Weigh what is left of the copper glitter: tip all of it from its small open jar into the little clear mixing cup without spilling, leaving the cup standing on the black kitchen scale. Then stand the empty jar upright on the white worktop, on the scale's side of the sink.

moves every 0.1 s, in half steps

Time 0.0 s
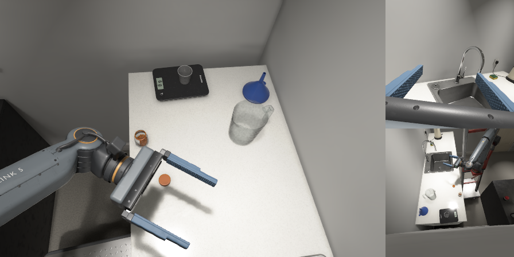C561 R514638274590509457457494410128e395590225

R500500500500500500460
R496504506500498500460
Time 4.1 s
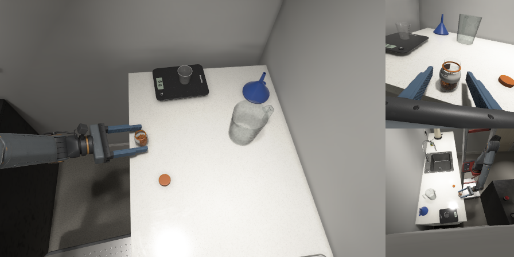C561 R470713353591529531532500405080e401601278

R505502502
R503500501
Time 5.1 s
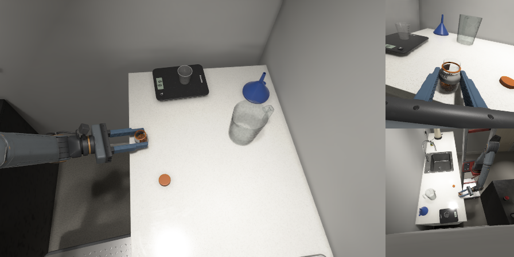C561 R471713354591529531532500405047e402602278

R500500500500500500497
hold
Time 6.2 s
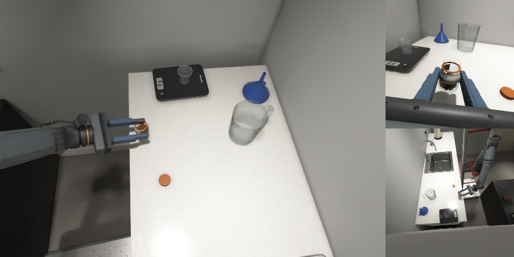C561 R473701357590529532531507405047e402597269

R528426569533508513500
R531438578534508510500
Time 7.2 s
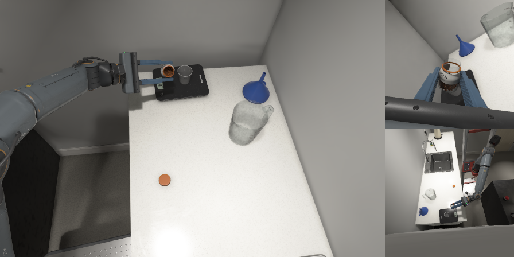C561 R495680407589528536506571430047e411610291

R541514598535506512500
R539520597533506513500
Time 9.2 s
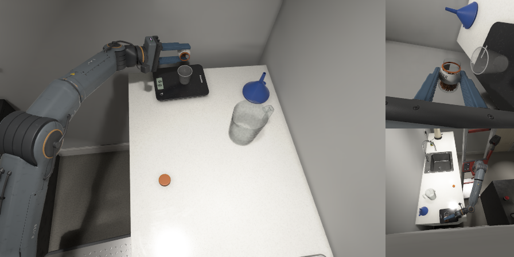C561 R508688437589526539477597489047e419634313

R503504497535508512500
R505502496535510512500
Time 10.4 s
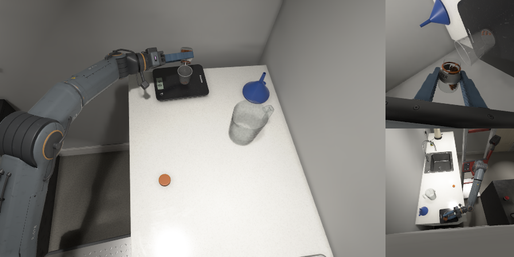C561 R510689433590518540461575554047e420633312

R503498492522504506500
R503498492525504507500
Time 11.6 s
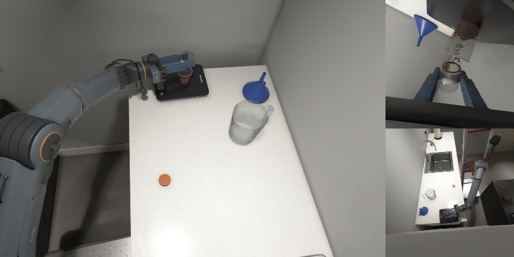C561 R511688427591508540459523588047e420631310

R501500493524502506500
R502498495514502503500
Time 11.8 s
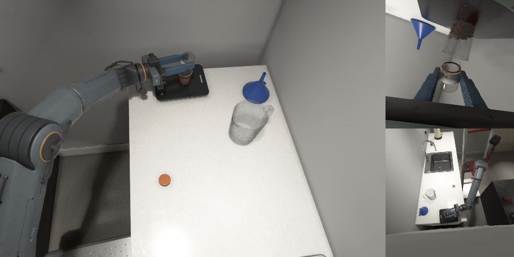C561 R511688426591507540459513590047e421631310

hold
R500498500503500501500
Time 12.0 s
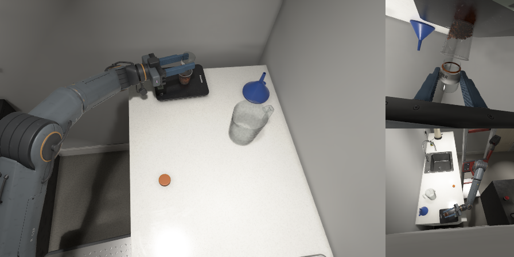C561 R512688426591506540460511591047e421631310

hold
hold
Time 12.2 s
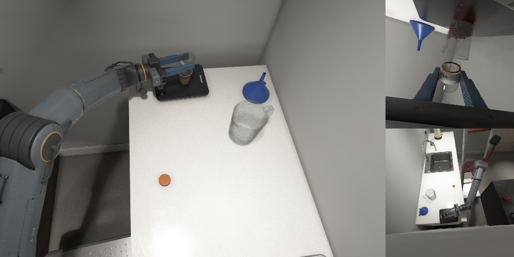C561 R512688426591506540459510591047e421631310

R498492494
R497484488495500498500
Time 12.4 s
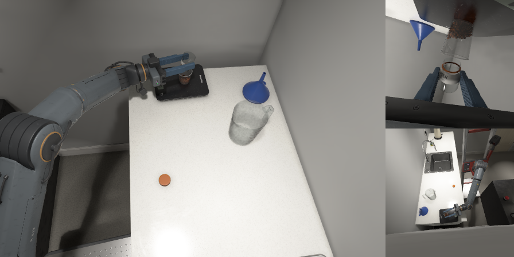C561 R511688426591506540459510591047e420630310

R496476474480500493500
R493478462462498487500
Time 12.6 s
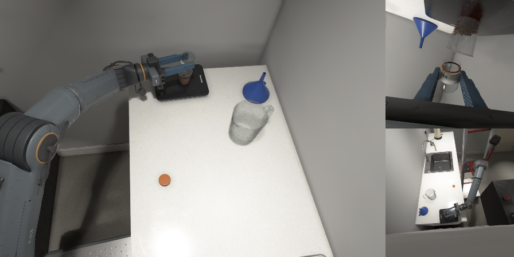C561 R511686423591507540460517590047e420627307

R492478454447496480500
R492490454432496476500
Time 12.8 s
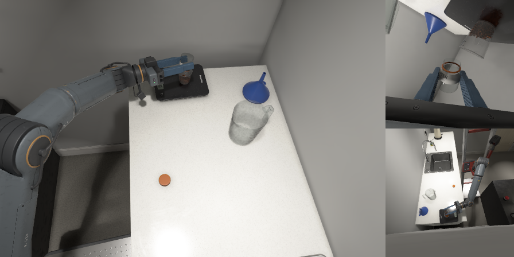C561 R510683418591508540460537584047e419623303

R491496452424494472500
R491500450420492472500
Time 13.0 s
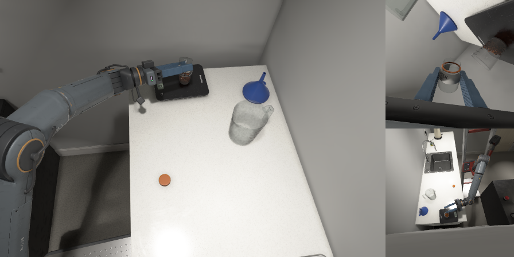C561 R509683413591511540463563568047e418619299

R493504449417492471500
R491508450417492471500
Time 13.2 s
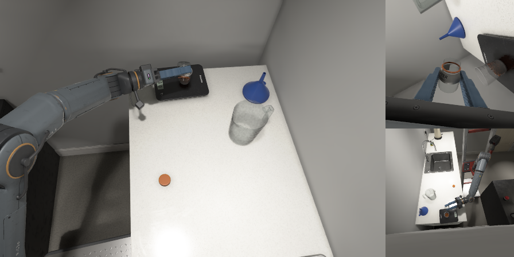C561 R508683407591513539469585543047e417615295

R491512450419490470500
R493514449417488471500
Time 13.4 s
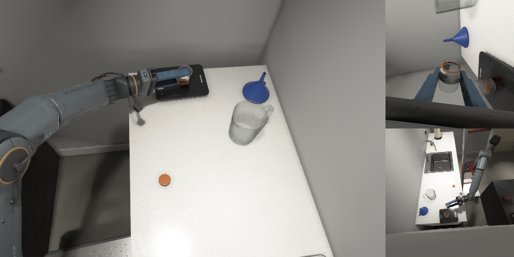C561 R507684403591515539475595521047e416612292

R493520451417488471500
R492520454418486473500
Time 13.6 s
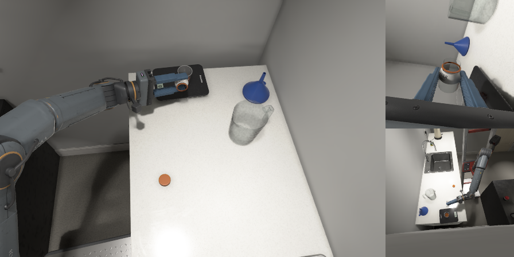C561 R506686397591517538486598489047e416610289

R493524455418486473500
R493528455418484473500
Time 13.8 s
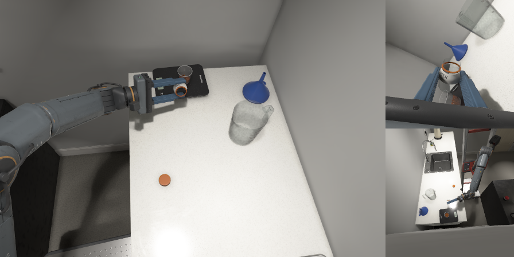C561 R505689391590521537500588452047e415608286

R492532458418482473500
R493532460420482472500
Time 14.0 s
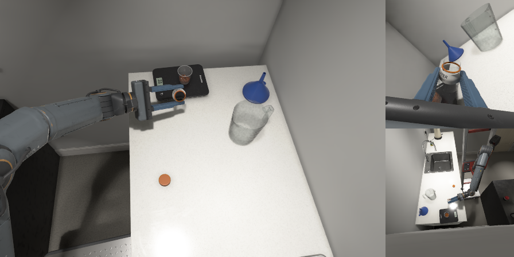C561 R504692386590523537512568428047e415607284

R495538465420482474500
R496538467426482476500
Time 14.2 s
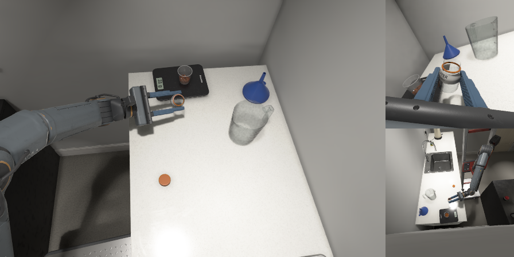C561 R503696383590526536523542412047e415606284

R496542474436482480500
R497546477448486484500
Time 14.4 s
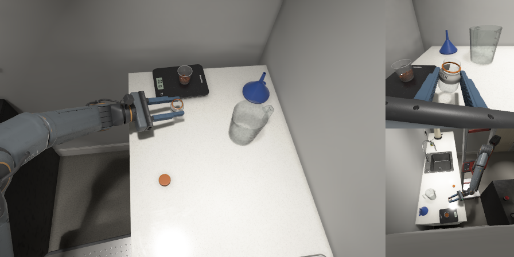C561 R502700380589527535530522407047e415606284

R497548482468492489500
R497546486485496495500
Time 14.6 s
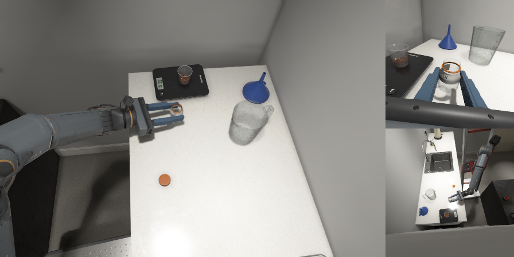C561 R502706377589529535536502407047e416607285

R497540493
R499528496
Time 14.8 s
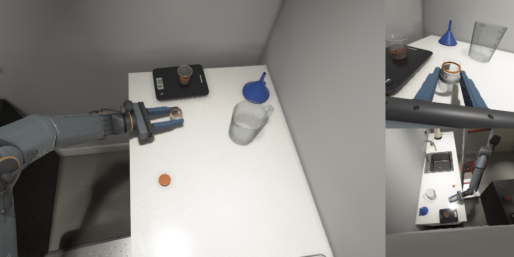C561 R502710376589529535536500407047e417609287

R500518500
R500510500
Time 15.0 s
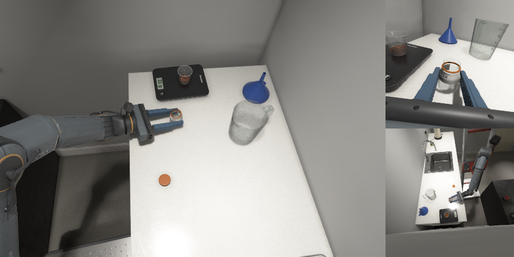C561 R502712376589529535536500407047e417610289

R500504500
hold
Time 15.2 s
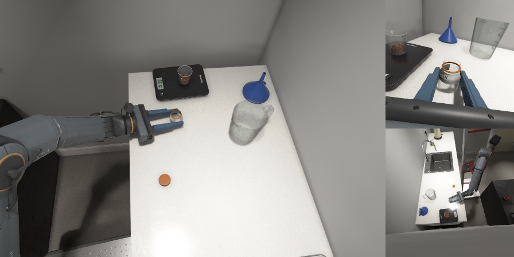C561 R502713376589529535536500407047e417610289

hold
R500500500500500500533
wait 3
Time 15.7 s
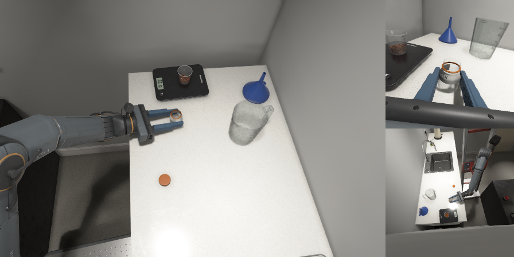C561 R502713376589529535536500407047e417610289

hold
hold
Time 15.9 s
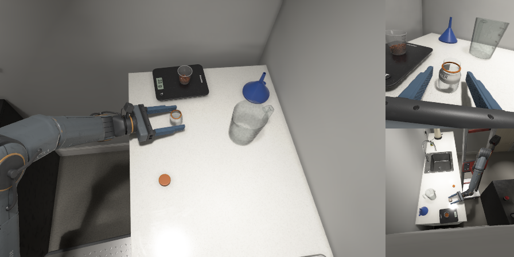C561 R502713376589529535536500407080e417610289

hold
hold
R495498498
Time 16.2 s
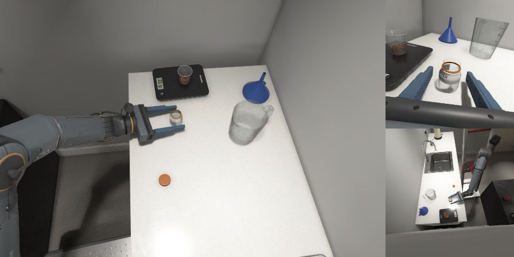C561 R502713376589529535536500407080e417610289

R487494494
R471484488499500503500
